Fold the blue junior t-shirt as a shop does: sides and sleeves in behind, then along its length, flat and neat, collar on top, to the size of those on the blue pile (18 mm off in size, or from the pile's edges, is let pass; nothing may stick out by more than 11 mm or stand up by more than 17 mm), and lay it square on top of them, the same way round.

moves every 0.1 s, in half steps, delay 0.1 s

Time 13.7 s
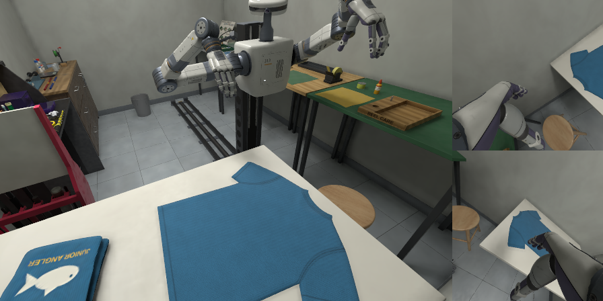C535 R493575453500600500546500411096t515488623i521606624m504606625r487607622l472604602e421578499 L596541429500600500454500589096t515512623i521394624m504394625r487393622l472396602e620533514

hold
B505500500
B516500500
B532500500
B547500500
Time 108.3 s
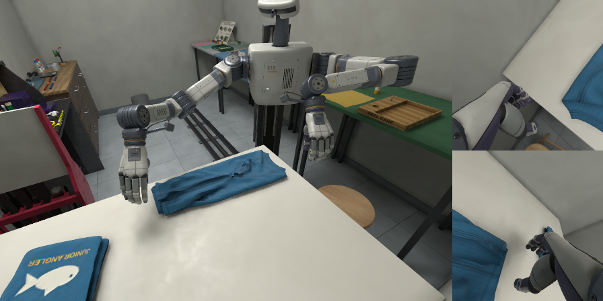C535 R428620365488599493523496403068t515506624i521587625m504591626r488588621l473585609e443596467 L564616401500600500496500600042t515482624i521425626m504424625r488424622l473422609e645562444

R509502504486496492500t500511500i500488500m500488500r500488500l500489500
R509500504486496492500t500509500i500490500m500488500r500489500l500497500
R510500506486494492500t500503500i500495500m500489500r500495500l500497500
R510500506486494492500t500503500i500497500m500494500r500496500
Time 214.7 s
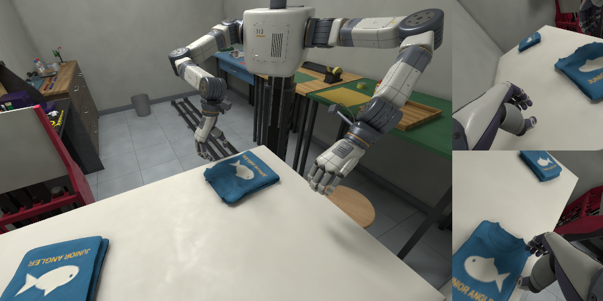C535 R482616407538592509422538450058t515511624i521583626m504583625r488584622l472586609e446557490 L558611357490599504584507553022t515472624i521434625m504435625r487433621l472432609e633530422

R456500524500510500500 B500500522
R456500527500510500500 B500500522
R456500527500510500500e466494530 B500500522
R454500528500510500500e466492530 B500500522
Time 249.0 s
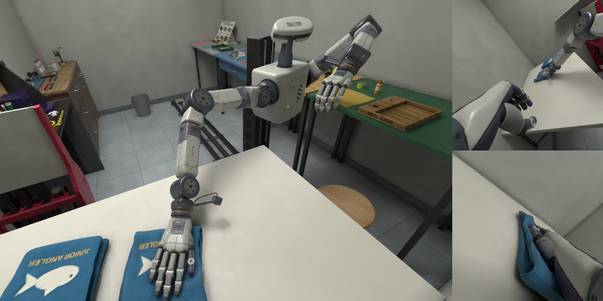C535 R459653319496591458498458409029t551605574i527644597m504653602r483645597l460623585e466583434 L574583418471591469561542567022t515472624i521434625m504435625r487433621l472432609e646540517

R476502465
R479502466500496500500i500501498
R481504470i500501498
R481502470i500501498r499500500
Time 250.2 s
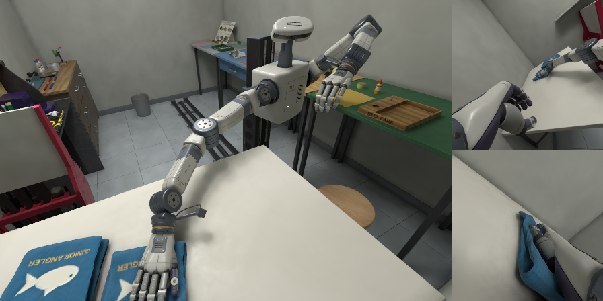C535 R451653307499591458504458409029t551605574i527645592m504653602r482645597l460623585e472609427 L574583418471591469561542567022t515472624i521434625m504435625r487433621l472432609e646540517

Ri500498504l501500500
hold
hold
R500488500502502499500i500499502r501500501
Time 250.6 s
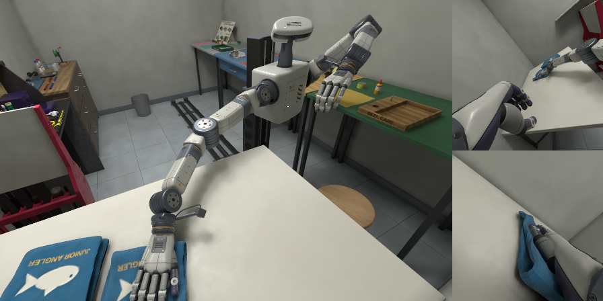C535 R451653307499591458504458409029t551605574i527644596m504653602r482645597l460623585e472609427 L574583418471591469561542567022t515472624i521434625m504435625r487433621l472432609e646540517

R500474500502506499500r501499502
R499458503503510498500r500500502l500499501
R498448505503512498500t502499500l499500500
R496440509503512498500t504499500i500500499r499500500
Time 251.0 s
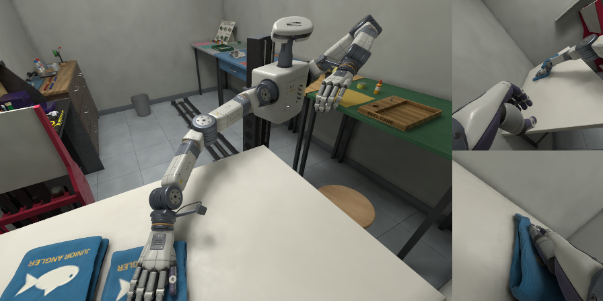C535 R451649308498591459499459409028t551605574i527643597m504653602r483645598l461623585e470606428 L574583418471591469561542567022t515472624i521434625m504435625r487433621l472432609e646540517

R491442512503512498500t504499500i500500499
R489452513502512499500r500500499
R491464512502508499500e496438509
R494472510502506499500e505432502
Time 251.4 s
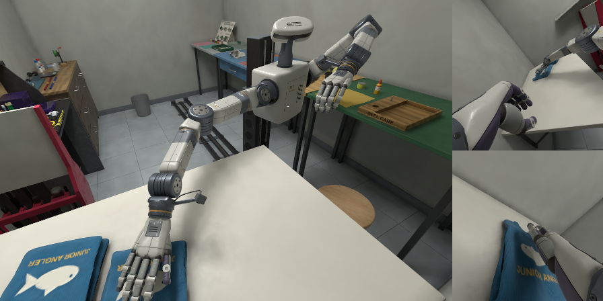C535 R450639310495592461492461408029t555604574i527643597m504653602r482644598l460623585e467597431 L574583418471591469561542567022t515472624i521434625m504435625r487433621l472432609e646540517

R498472508503506501500e513430499
R497466511502508499500e514430501
R489460522503510498500e515424506
R476450532503512498500e518412513
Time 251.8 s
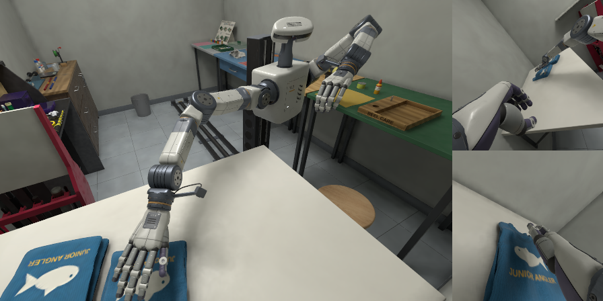C535 R449633312494592462488462408029t555604574i527643597m504653602r482645597l460623585e469584431 L574583418471591469561542567022t515472624i521434625m504435625r487433621l472432609e646540517

R470446540504516500500e520408516
R465450545506516499500e521420518
R464456546505516497500e520432519
R461464545505516497500e518442520
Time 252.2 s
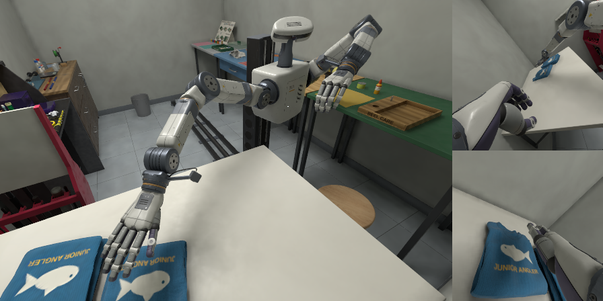C535 R443624320491594466478465409029t555604574i527643597m504653602r482645597l460623585e472568434 L574583418471591469561542567022t515472624i521434625m504435625r487433621l472432609e646540517

R461470545504516500500e517448518
R463474544504514500500e516456516
R463478541504512500500e513464516
R466482537503510498500e511472512
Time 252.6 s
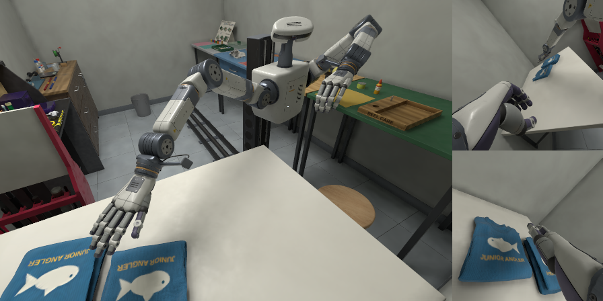C535 R436618328489594469469467411029t555604574i527643597m504653602r482645597l460623585e475558438 L574583418471591469561542567022t515472624i521434625m504435625r487433621l472432609e646540517

R470488533503510498500
R475492525503508498500
R487496514
hold
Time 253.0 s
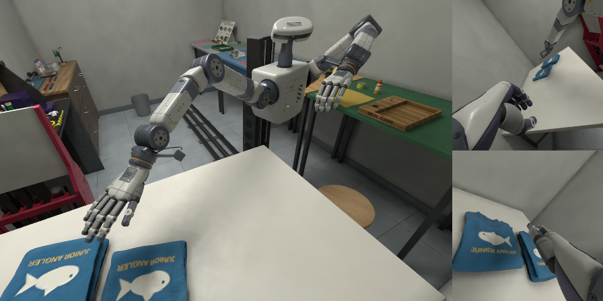C535 R430616334489595472464469412029t555604574i527643597m504653602r482645597l460623585e477554440 L574583418471591469561542567022t515472624i521434625m504435625r487433621l472432609e646540517

R500500500
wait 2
Rt506496502i499498503m500499501
Rt521476515i498489512m500491508r501497504l501499501
Rt519446534i496480519m500479517r502489511l503496505
Rt493419545i495471521m500465520r504477519l506492510
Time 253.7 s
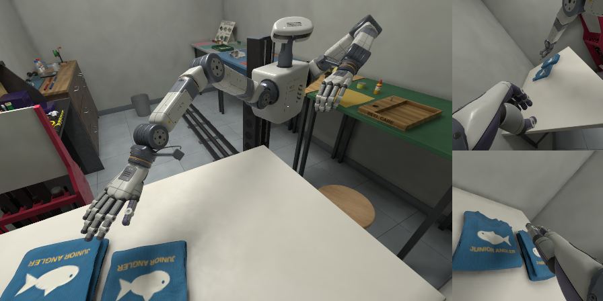C535 R430616334489595472463470412032t562599577i526641600m504651604r482644598l460623585e477553440 L574583418471591469561542567022t515472624i521434625m504435625r487433621l472432609e646540517

Rt448408537i496472517m500468515r504468519l509485514
Rt443432518m500476508r503476513l509484513
Rt462462502m500486502r502484506l506490508
Rt487484497
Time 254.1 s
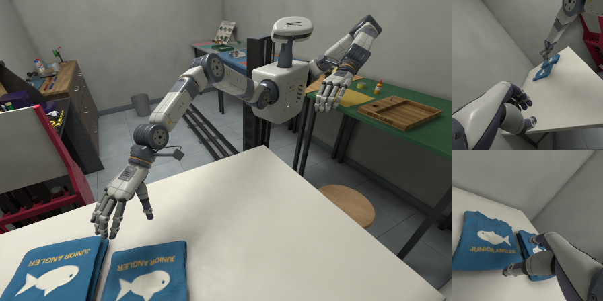C535 R430616334489595472464470412093t534503626i521607624m504614625r487613619l469609599e477553440 L574583418471591469561542567022t515472624i521434625m504435625r487433621l472432609e646540517

Rt492499499i500497501m500494500r500494501l501497502
R500502500498500501500t494515500i500488501m500487500r500487500l501491505
R499508498497500502500t495516501m500487500r500487500
R498512497495498503500t499513500i500488500m500488500r500488500l501493503
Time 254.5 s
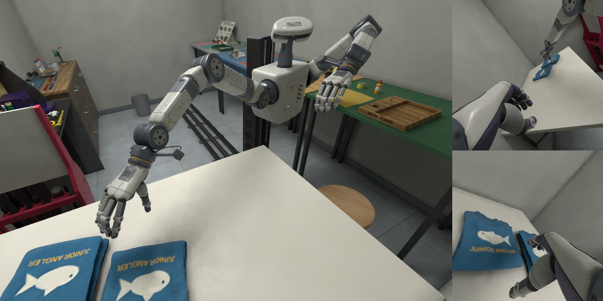C535 R430616334489595472464469412094t516494624i521602625m504603625r488603622l471602604e477553440 L574583418471591469561542567022t515472624i521434625m504435625r487433621l472432609e646540517

R498514497495496503500t500512500i500489500m500488500r500488500l501490504e492508502
R498516497492496502500t500513500i500488500m500488500r500488500l501491503e489508504
R496518497490496503500t500511500i500488500m500488500r500488500l500486502
R495520496490496503500t500504500i500490500m500489500r500489500l500488500
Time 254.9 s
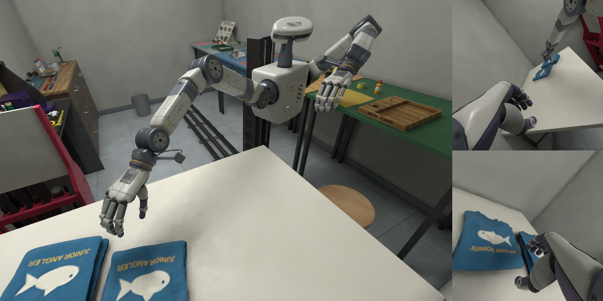C535 R430618333487594468466466413059t515512624i521585625m504586625r488586621l472590609e475555441 L574583418471591469561542567022t515472624i521434625m504435625r487433621l472432609e646540517

R495520496490496503500t500502500i500495500m500495500r500495500
R497522495490496503500t500498500i500499500m499500500r500496500
R499522494489496504500t500506499i500497500m499500500l500499500
R497524495489496504500t500499500i500499500
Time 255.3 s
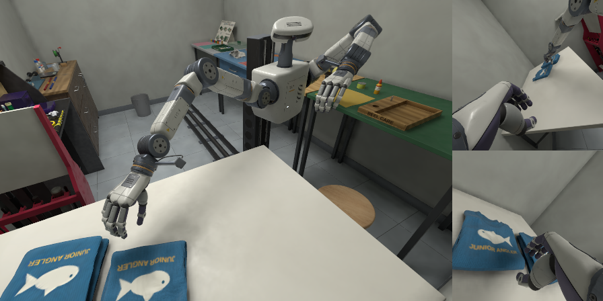C535 R429622332486591462469459414046t515517625i521577625m504577625r488577621l472578609e471558443 L574583418471591469561542567022t515472624i521434625m504435625r487433621l472432609e646540517

R494522494489496504500t500508499i500495500m500497500
R495524496490496503500t499500500i500499500m501500500
R497522495490494503500i500501500m500499500
R497524495490494503500t500497500i500502500
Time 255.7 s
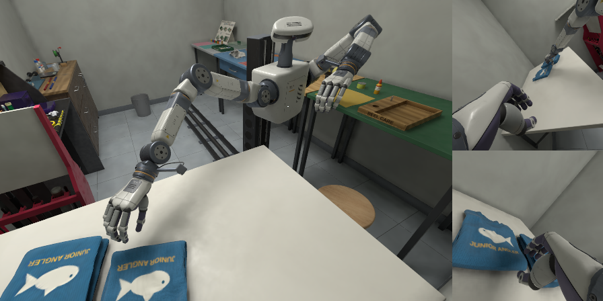C535 R428626331485588455472452417039t515521624i521573625m504576625r488576622l472578609e465564445 L574583418471591469561542567022t515472624i521434625m504435625r487433621l472432609e646540517

R497522495489496504500i500501500m500499500
R497522495490496503500
R497520495490496503500
R497518495492496502500
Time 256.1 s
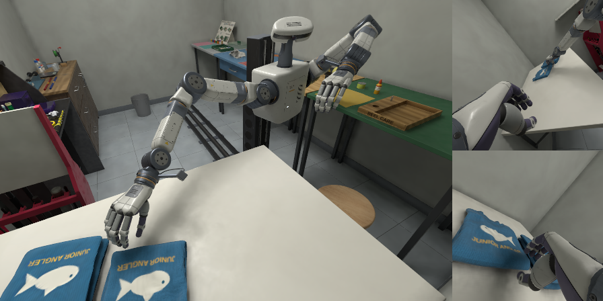C535 R428630330485584449476446419042t515518624i521575625m504575625r488576622l472578609e459573448 L574583418471591469561542567022t515472624i521434625m504435625r487433621l472432609e646540517

R497516495492496502500
R498514497492496502500
R498512497
R501510497497498502500
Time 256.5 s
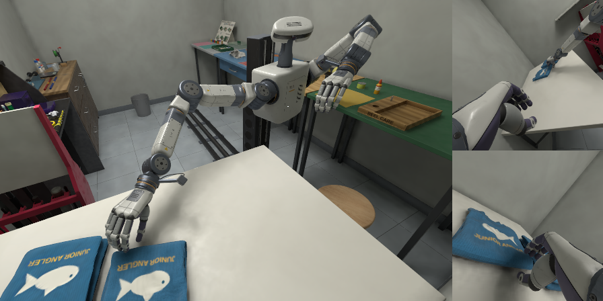C535 R427633329485581444479442421042t515518624i521575625m504575625r488576622l472578609e455581451 L574583418471591469561542567022t515472624i521434625m504435625r487433621l472432609e646540517

R502506499498500501500
hold
hold
hold
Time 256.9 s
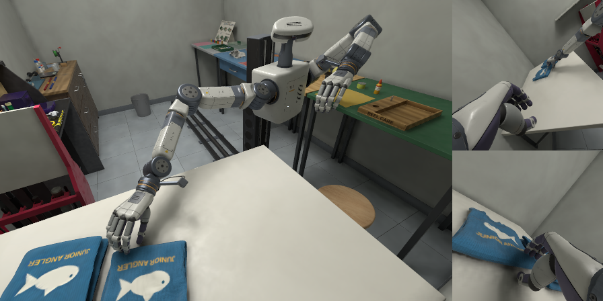C535 R427634328485580442480440422042t515518624i521575625m504575625r488576622l472578609e454584451 L574583418471591469561542567022t515472624i521434625m504435625r487433621l472432609e646540517

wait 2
R498500497
R498500492
R497500486
R496500484
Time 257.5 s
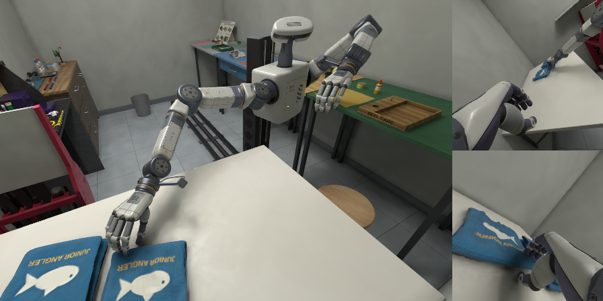C535 R427634327485580442480440422042t515518624i521575625m504575625r488576622l472578609e454584451 L574583418471591469561542567022t515472624i521434625m504435625r487433621l472432609e646540517

R496500484
R496502484
R496500484
R496500484
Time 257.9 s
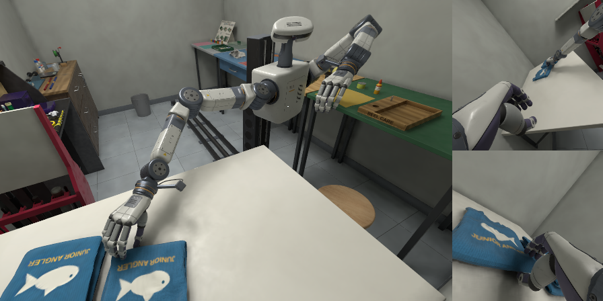C535 R426634324485580442480440422042t515518624i521575625m504575625r488576622l472578609e455586448 L574583418471591469561542567022t515472624i521434625m504435625r487433621l472432609e646540517

R497500486
R496500489
hold
hold
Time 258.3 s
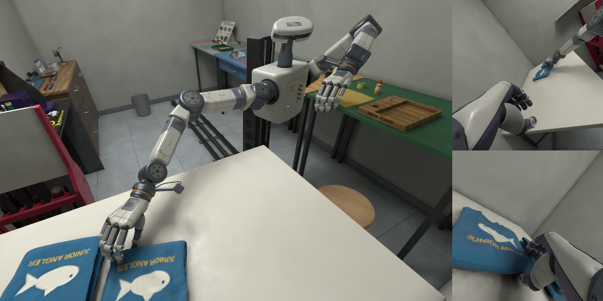C535 R425634322485580442480440422042t515518624i521575625m504575625r488576622l472578609e457588445 L574583418471591469561542567022t515472624i521434625m504435625r487433621l472432609e646540517

R500500500
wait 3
R502500503t500504500i500495500m500495500r500495500l500494500
R502500508
R501498511i500495500m500495500r500495500
R503498510t500504500i500495500m500495500r500495500l500495500
